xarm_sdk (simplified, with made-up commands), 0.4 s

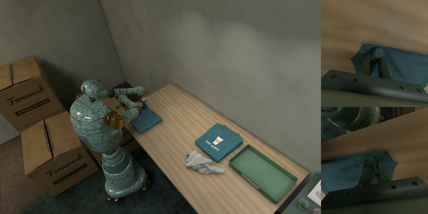R 380 101 41, -4 -13 -99, 25 96 -14, 22. L 568 50 38, -4 -13 -99, -26 -96 13, 22. Base. Camera -388 -1251 1428, 50 55 -67, 64 -76 -14
right.set_servo_cartesian([380.0, 101.4, 40.7, -172.0, -0.5, 165.2])
right.set_gripper_position(172)
left.set_servo_cartesian([568.3, 49.7, 38.3, 172.4, 0.2, -15.3])
left.set_gripper_position(169)
base.move(0.0, 0.0, 0.0)

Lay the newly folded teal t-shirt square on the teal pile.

right.set_servo_cartesian([382.7, 110.9, 40.1, -172.7, -0.5, 165.2])
left.set_servo_cartesian([570.7, 58.7, 37.5, 173.0, 0.7, -15.3])
base.move(0.0, 0.2, 0.0)
